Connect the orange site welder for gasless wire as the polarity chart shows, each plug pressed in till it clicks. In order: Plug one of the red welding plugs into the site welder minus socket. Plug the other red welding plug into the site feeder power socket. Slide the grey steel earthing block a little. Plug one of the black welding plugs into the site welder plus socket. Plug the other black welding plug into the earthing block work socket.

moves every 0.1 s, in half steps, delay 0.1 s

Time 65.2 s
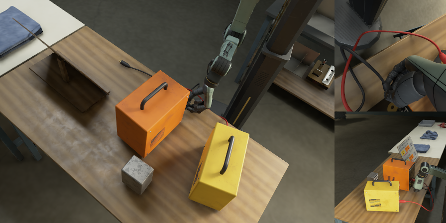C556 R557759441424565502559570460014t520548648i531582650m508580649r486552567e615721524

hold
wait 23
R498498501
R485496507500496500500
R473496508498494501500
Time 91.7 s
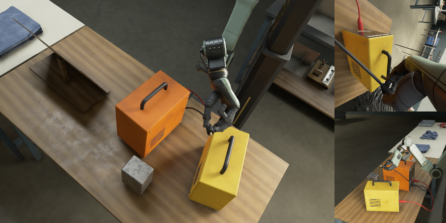C556 R562693371460551424590537477014t520538648i530573650m507570649r487552568e587710471

R504490492
R502490493
R502490493
R504492492
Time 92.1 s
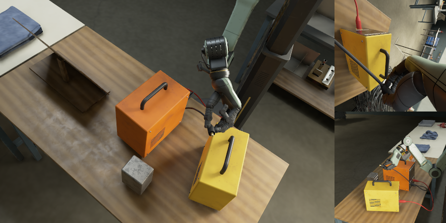C556 R562691369460551424590537477014t520538648i530573650m507570649r487552568e587709469

R503492490
R501490492
R502490493
R504490492
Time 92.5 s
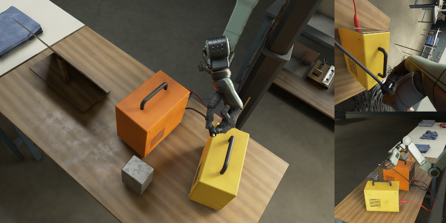C556 R563690367460551424590537477014t520538648i530573650m507570649r487552568e586708467

R504490492
R502492493
R502492493
R502490493
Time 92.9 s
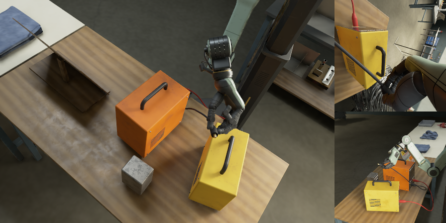C556 R564688366460551424590537477014t520538648i530573650m507570649r487552568e586706465

R504494495
hold
hold
R500498500
R497500500
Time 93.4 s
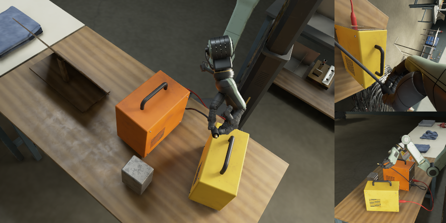C556 R564687365460551424590537477014t520538648i530573650m507570649r487552568e586706464

R488508497504506502500
R475518497509512506500
R461530495512516509500
R450538493516522511500
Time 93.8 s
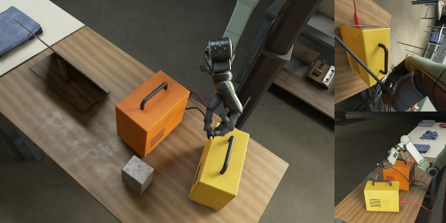C556 R560690365454553429588541474014t520538648i530573650m507570649r487552568e586705463

R444542493518526514500
R441546492518526514500
R441548492520526513500
R441550492520526513500
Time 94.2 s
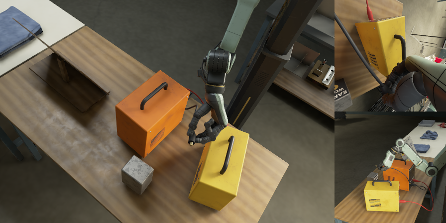C556 R546700363437556446577552465014t519538648i530572650m507570649r487552568e586704461

R444556495520524513500
R448564497520522513500
R453570501520522513500
R457574503520520510500
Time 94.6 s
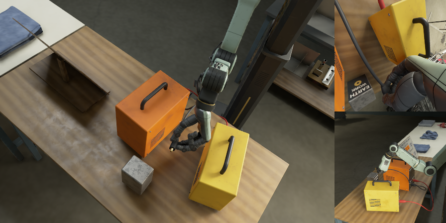C556 R533713363424557468565565461014t519538648i530572650m507570649r487552568e586702457

R464574505519516508500
R469576506519512508500
R472576506518510507500
R474572505516510505500
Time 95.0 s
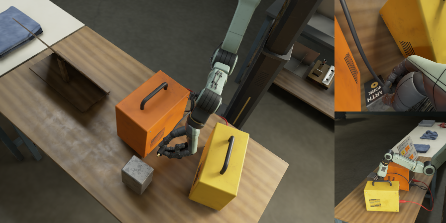C556 R525730365418555485556575465014t519538648i530572650m507570649r487552568e586700455

R476570505512508503500
R481566505510506503500
R484562505507502502500
R485558504504500502500
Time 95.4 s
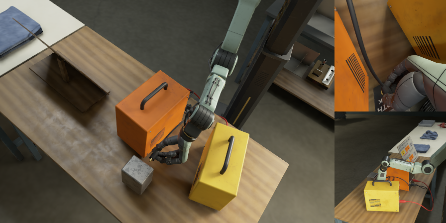C556 R520745366416553495552580469014t519538648i530572650m507570649r487552568e585698452

R488554504503500500500
R490550503
R491544502502498499500
R492536503
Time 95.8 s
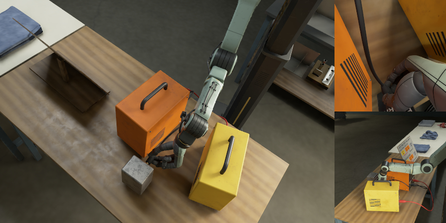C556 R517757367415553497552581471014t519538648i530572650m507570649r487552568e584697451

R495522504
R500508503
Rt504525491i498485494m500489494
Rt503518494i498488495m501492496r500500499
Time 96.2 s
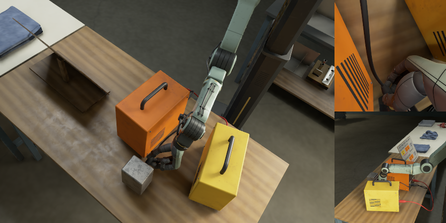C556 R516761367416553497552580471014t519538648i530572650m507570649r487552568e583696451

R500500500
R498500497501498502500i498488496
R494500492503496500500m499493496
R493500490502496499500
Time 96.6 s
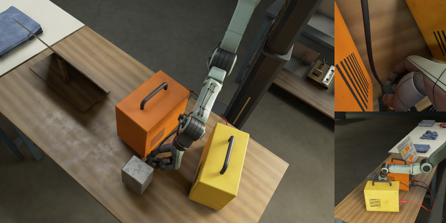C556 R516761366415553496552581473015t519537648i531572649m509570649r487552567e582695450

R493500490
R494500492
R494498492
R495498494500498500500t503520494m500492497
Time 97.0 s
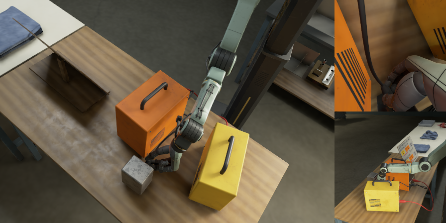C556 R514761365416554496553581474015t520538648i531573650m508570649r487552567e581693448

Rt503523493i497486495m500490496
Rt503526491i497484494m499489495
Rt503527491i497483494
hold
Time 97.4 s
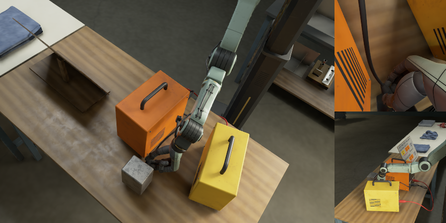C556 R514761365416554495553581474015t520538648i531573650m508570649r487552567e581693447

R500498500m499488495
R504498505
R503500508
R499500506t504521493i497486495m500491495
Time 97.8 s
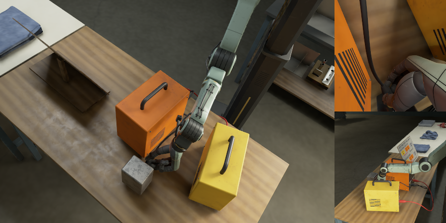C556 R515761365416554495553581474014t519538648i531572650m508570650r487552567e581694449

R496498501t504518494i498488495m500492496
R495500496
R495500494
R496500491
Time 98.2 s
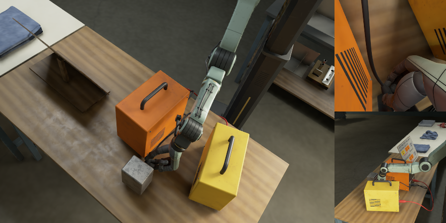C556 R514761365416554495553581474015t520538648i531573649m509570649r487552567e581694449

Rt502520493i497487495
Rt501523492i497485495m499491496
Rt502526491i497483494m499490495
Rt502527491m499489495
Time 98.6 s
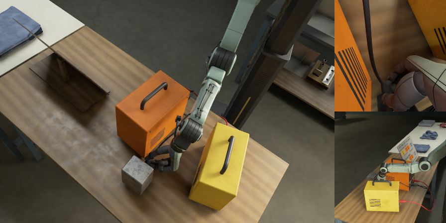C556 R514761365416554495553581474015t521538648i530574650m509570649r487552567e581692448

hold
hold
R500498503
R503498508
R506498508502500499500t502524491i497483494
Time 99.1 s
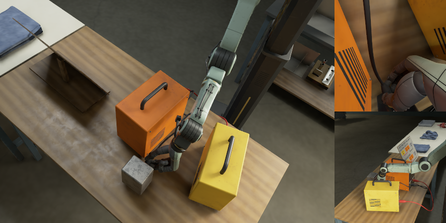C556 R514761365416554495553581474014t521539648i530574650m509571650r487552567e581693448

R505498504505500496500t501517494i498487495m499492496
R504498499505500496500
R503500498506502498500
Rt503519494i498488496
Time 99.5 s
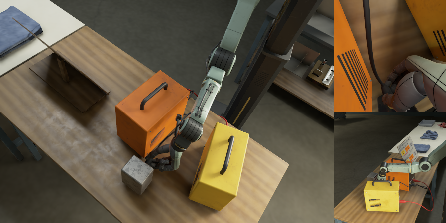C556 R515761366417555496555580476015t519538648i530573649m508570649r487552567e581693448

R499498498502500499500t503520494i498488496
Rt503519494
R500498500i498488496
hold
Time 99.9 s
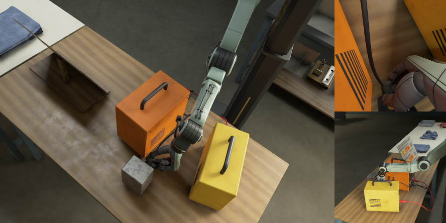C556 R515761366417556498555580478015t519538648i530573649m508570649r487552567e580691446

hold
hold
R502500499
R500500497
R499500496
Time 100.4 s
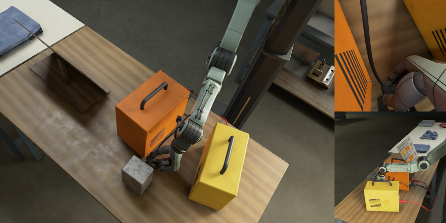C556 R515761365417556498555580478015t519538648i530573649m508570649r487552567e580691446

R496500495
R496500495
R496498495
R496498495t503520494
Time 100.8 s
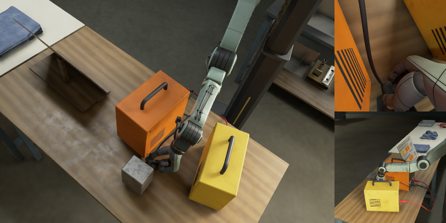C556 R515761364417556498555580478015t520538648i530573649m508570649r487552567e579689444

R495498494t504523492i498486495m499490495
Rt504526491i498485495m499489495
Rt503527490i498484494m499488494
hold
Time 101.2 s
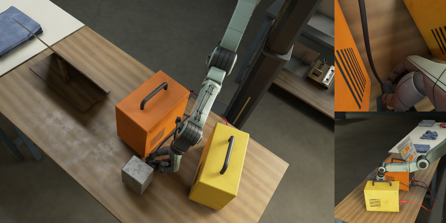C556 R515761364418556498555580478014t521538648i530573650m508570649r487552567e579688444

hold
hold
R496496495
R496494495
R495494496
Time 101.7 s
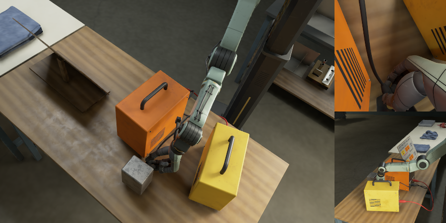C556 R515761364418557498555580478014t520538648i531573650m508570649r487552567e579689444

R495494496
hold
R496494495
hold
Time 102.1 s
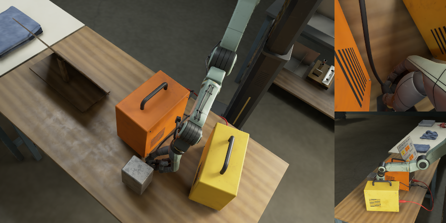C556 R515760364418557498556580478014t519539648i531573650m508571649r487552567e579689444

R496494495
R495492496
hold
R498496497
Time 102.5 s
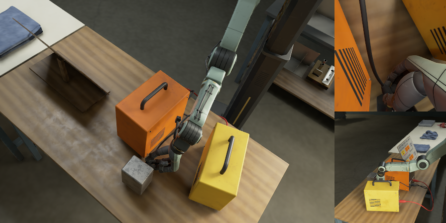C556 R514760364418557498556580478014t519539648i531573649m508571649r487552567e579689444

hold
Rt505523492i497485495m500489495
Rt505522493i497486495
R498500497t504521493
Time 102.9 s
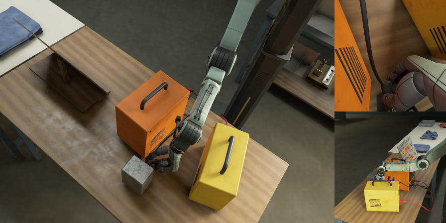C556 R514759364417556498555580478014t519539648i530573650m508571649r487552567e579689444

R494498495t504518495i498488496m499491496
R491496492t503519494i498487496
R490496490t503522492i498485495m499490495
R487496487t503525491i498484494m499488494
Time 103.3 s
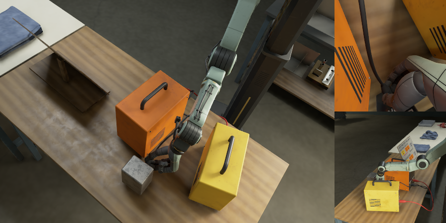C556 R514759363418557498556580478015t521538648i530574650m508571649r487552567e578687443

R486494485t503526491i498483494
R485494487m499487494
R482492483
R481490482t501526490i497485495
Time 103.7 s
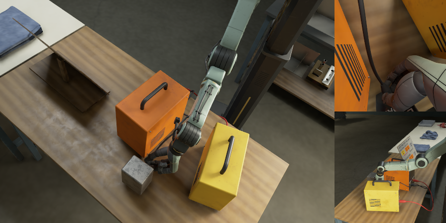C556 R513759363418557499556580479014t522539648i531574650m509571649r487552567e577684441

R480490480
R480492480
hold
R483492485
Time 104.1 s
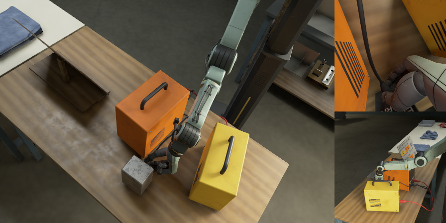C556 R513759362418557499556580479014t524541647i531576651m509572650r487552567e577683440

hold
hold
R482492483
R479492483
R478490481
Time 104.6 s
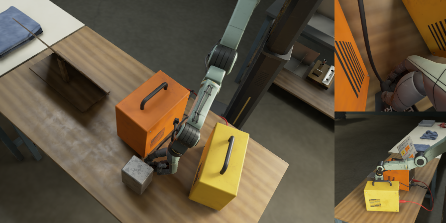C556 R513759362418557499556580479014t525542647i531577651m509573650r487552567e576682439

R478490481
R478490481
hold
hold
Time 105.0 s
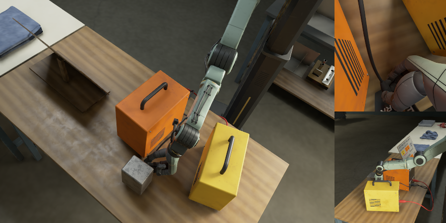C556 R512759361418557499556580479014t525542647i531577651m509573650r487552567e576681438

hold
R488492491t499513496i499489497m499491497
R494496495t500501500i500499500m500499500
R499498498t500499500i500501500m500501500
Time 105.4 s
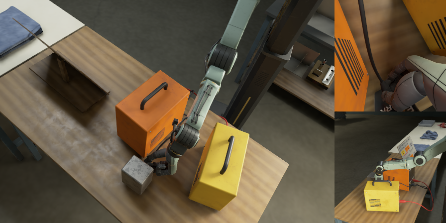C556 R512759361418557499556580479014t525543647i531578651m509573650r487552567e576681439

R501500502
R502502503t500499500m500501500
Rt500499500i499500500m500501500
Rt500496500i499504500m500505500
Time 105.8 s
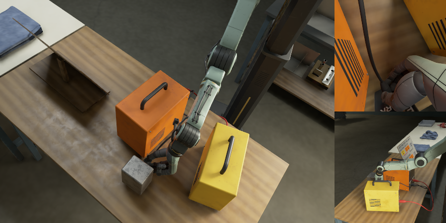C556 R512759361417556498555580478018t525540647i531580651m509575651r487552567e577684441

R503498500t497489501i499507499m500510500r500498505
R516486501t496484501i500508499m499511500r500496508
R532472503t496485501i500507499m499511499r500497509
R544456504497500500500t497492500r500499507
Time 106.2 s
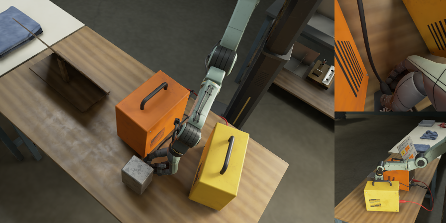C556 R515757361417556498555580478039t522528648i531587650m509585651r487549573e580687443

R549442505496500501500t498497500r500500505
R541434511494500502500
R526432518491502502500r500500502
R520428520490502500500
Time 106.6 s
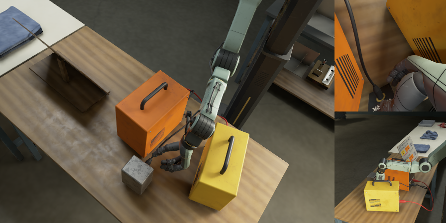C556 R524744363417556494555579474048t520523648i531590650m509590650r487548579e586696449

R518420524487500500500
R519416528484500499500
R525422539486498501500
R534430547486496501500
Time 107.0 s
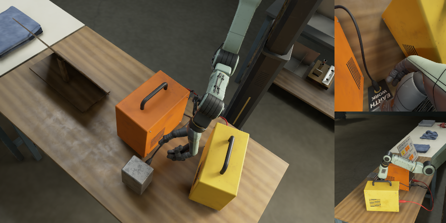C556 R529727368418556487556575466048t520523648i530590650m509590650r487548579e588702457

R541442557487494500500
R550452565489492499500
R556464573490490497500
R558474576490490497500
